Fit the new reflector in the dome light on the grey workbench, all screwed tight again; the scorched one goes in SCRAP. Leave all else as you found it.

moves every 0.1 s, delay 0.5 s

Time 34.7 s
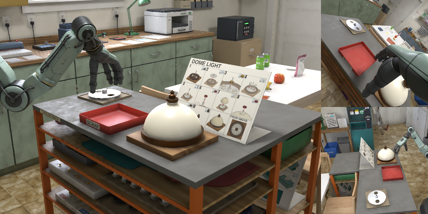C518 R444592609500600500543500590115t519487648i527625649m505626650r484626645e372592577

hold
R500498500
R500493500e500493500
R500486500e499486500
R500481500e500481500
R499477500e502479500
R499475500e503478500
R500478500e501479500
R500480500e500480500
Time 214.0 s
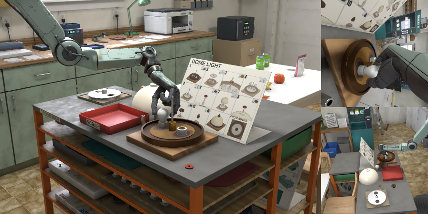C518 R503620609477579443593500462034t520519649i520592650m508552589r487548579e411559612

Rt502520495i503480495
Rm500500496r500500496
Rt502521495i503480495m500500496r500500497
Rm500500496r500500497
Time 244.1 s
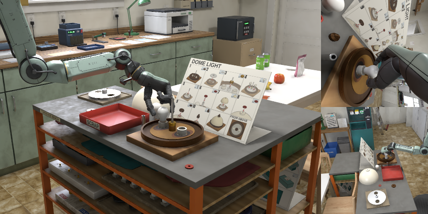C518 R502619610513579440598500520038t520517649i520595650m508552589r487548580e388571599

R501499500500511501500t500509500i500491500
Rt500506500i500493500
Rt500503499i500497499m500500499r500500499
R499500500500493500500t500506498i501495498m500500496r500500496
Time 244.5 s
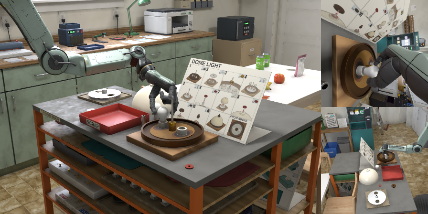C518 R503619609486579440597500477032t520521649i520592650m508552589r487548580e406562610

R498500501500481500500t500510498i501490498
R496501501500472500500i501492498m500500496r500500496
R495500500501468500500t501513498i501490498m500500496r500500497
R495500499501467500500i501490498m500500496r500500497
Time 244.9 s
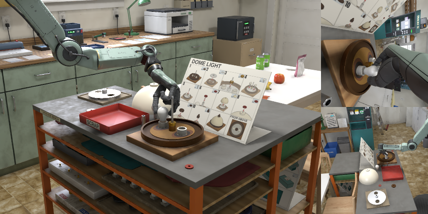C518 R503619610477579443593500462024t520526649i520586650m508552590r487548580e411559612

R496501499500467500500i501489498m500500496r500500497
R496501498500469499500t500512498m500500496r500501497
R496500498500472499500m500500496r500501497
R497500498500475500500
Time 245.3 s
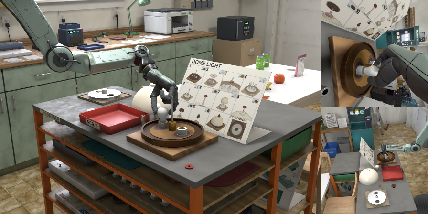C518 R503619610495579439600501493023t520526648i520584649m508552585r487548576e396568604

R498501498501477500500m500501497r500501497
R498501498501479500500
R498500497500480500500
R499501497500480500500m500501499r500501498
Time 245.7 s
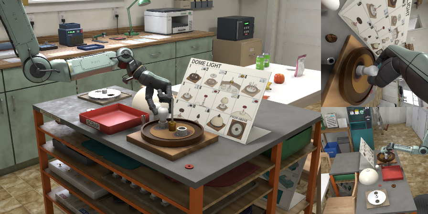C518 R502618610524579444592500540022t520527648i520584649m508552580r487549572e380573594

R499501497501480500500
R499500497501480500500
R500501497500479500500
R500501497500478500500
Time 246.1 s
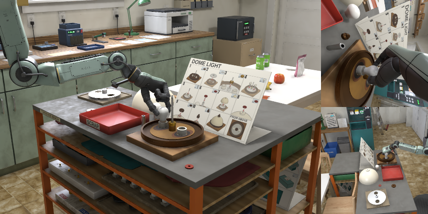C518 R501618610544579457570501572023t520527648i520584650m508553577r487550569e374574590

R500500497501477500500
R500501497501475501500
R501501496500472501500
R501500496500470501500
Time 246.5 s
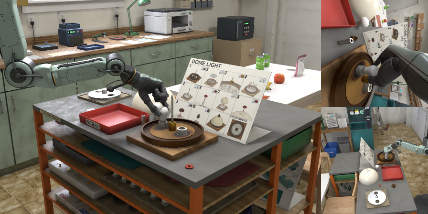C518 R501618609555579472544500590023t520527648i520584650m508554576r487551567e374574588

R502500496500468501500
R502500496500474501500t500506499i501494499
R501500498501487501500t499500500i500501500
R501500500500496501500t500499500
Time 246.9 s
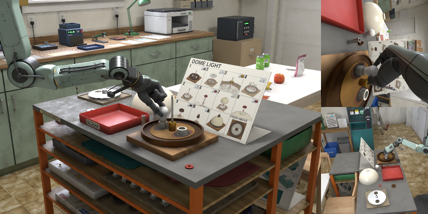C518 R501618609562579496507500600023t520527648i520584650m508554576r487551567e382573586

Ri500501500
Rt500499500
Rt500499500i500501500
Rt500495500i500505500m500500501r500500501
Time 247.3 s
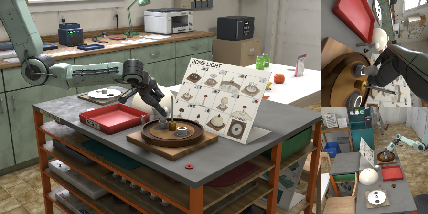C518 R501618608560578517472500596023t520527649i520585650m508554576r487551567e394569583

Rt500492500i500507500m500499506r500498506
Rt500494500m500498509
Rt500497500m500498509r500499506
R500500501500507500500m500500507r500499507
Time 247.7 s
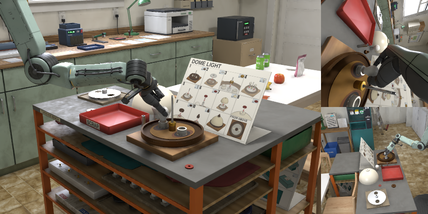C518 R501618608559579518471500596026t520525649i520586650m508554576r487551567e395569583

R500501503500521500500t500501500m500500505
R498501504500530500500t500499500i500502500r500499505
R498499505500531499500r500500502
R499499505500529499500
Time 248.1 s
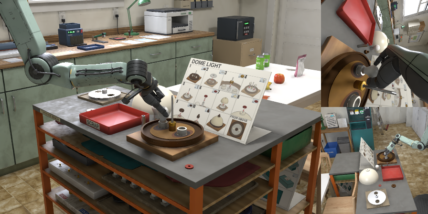C518 R501618608559579518471500596035t520518649i520593650m508552583r487549573e395569583

R500500504500526499500
R502500503500524499500
R502499503500523499500
R500499503500521499500
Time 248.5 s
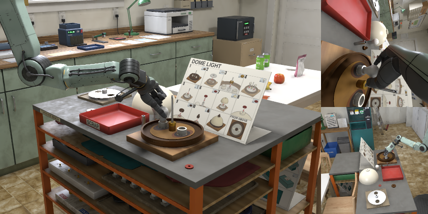C518 R501619609560579494509500600036t520518649i520594650m508552589r487548579e382573586

R500499503500520499500
R501500503500520499500
R502500503500520500500
R503500502500520500500
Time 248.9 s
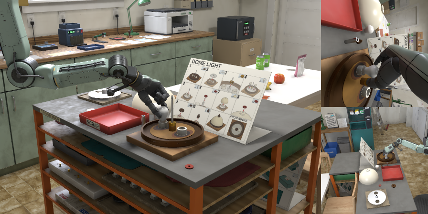C518 R501619609554579472546500589037t520517649i520595650m508552589r487548580e375574589

R503500502499520500500
R502500502499522500500
R503499502500523500500
R503500502500526500500
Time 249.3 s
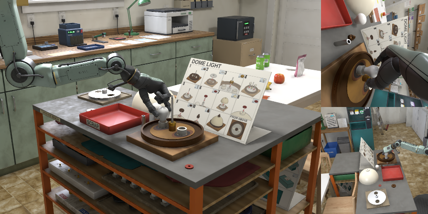C518 R501619609543579457571500570037t520517649i520595650m508552589r487548580e375574590

R504500501500529500500
R505500501500531500500t500502500i500499500
R505500501499532500500t500506500i500495500m500500499r500500499
R504499501499532501500t500502500i500499500m499500500r500500501
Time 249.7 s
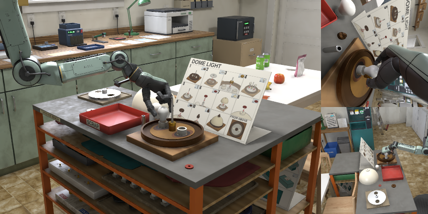C518 R502618610526579445590500543037t520517649i520595650m508552589r487548580e381573594

R504499500500532501500t500504500i500497500r500500501
R503499499500525501500t500505500i500495500m500500501r500500501
R501500499500512501500t500509500i500491500
Rt500510500i501489500
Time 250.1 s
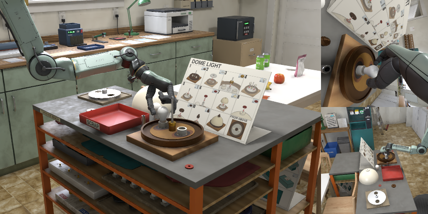C518 R503619609499579439600499497035t520519649i520594650m508552589r487548580e396568604

Rt500502500i500499500m500500499r500500499
R499500500500494500500t500505498i500497499m500500497r500500496
R499501501500482500500t500509498i501492498m500500496
R497501501500472500500m500500496r500500496
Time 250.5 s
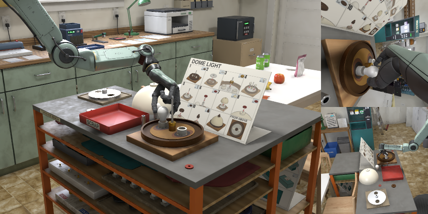C518 R503618610478579443593500463028t520523649i520590650m508552589r487548580e410560612

R495500500500468500500t501514498i501490499m500500496r500500496
R495500498500468500500i501490498m500500496
R496501498501468500500t500514497i501489498m500500496r500500497
R497501498501469500500m500500496r500501497
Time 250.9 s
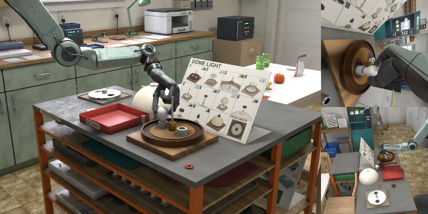C518 R503618610481579442595500469024t520526649i520585650m508552588r487548578e405563609

R497501497500472499500m500500496r500501497
R497500497500474499500
R498500497500476500500m500501497r500501497
R499501497501478500500
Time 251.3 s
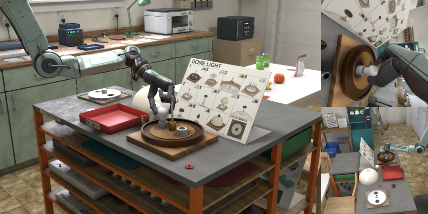C518 R502618610510579439599501517022t521527649i520584650m508552583r487548573e387571598

R499500497501480500500
R499500497500480500500m500501499r500502499
R500501497500480499500
R500501497501480499500
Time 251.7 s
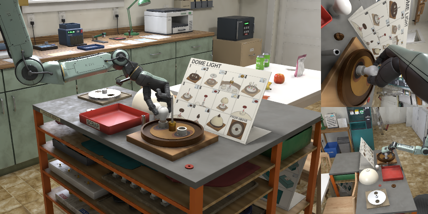C518 R501618610536579450581501559022t521527648i520585650m508552578r487550570e377573592

R500500497501480500500
R501500497500478501500
R501501497500477500500
R501501496500475500500
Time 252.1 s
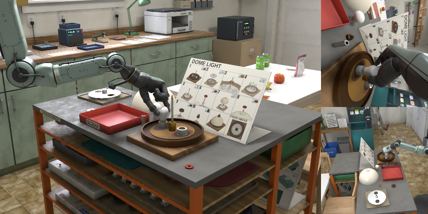C518 R501618610548579462561501579023t520527648i520584650m508554576r487551568e373574589

R501500496500472500500
R502500496501470501500
R503500496501468501500
R502500496500473500500t499507499i501493499
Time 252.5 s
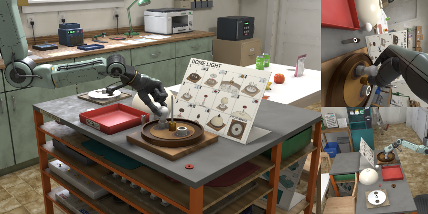C518 R501618609559579482529500596023t520527648i520584650m508554576r487552568e376574588

R502500498500485500500t500501500i500499500
R502500500500495501500t500499500i500501500
Rt500499500
Ri500501500
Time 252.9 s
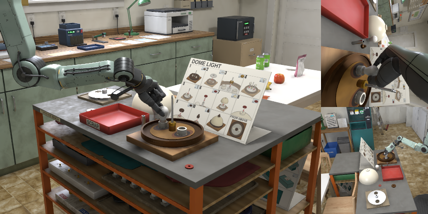C518 R501618609561579506490500600023t520527648i520584650m508554576r487552568e390571584

Rt500499500i500501500
Rt500496500i500505500
Rt499492500i500508500m500499506r500498505
Rt499494500i500506500m500500507r500499506
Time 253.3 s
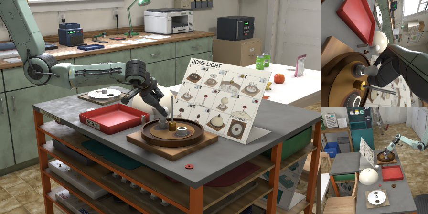C518 R501618608559579518471500596025t521526648i520586650m508554576r487552568e395569583

Rm500500507r500499506
R500500501500506500500m500500507r500499506
R499500503500519500500m500499506r500498505
R498500505500529500500t500499500i500501500m500499505r500498505
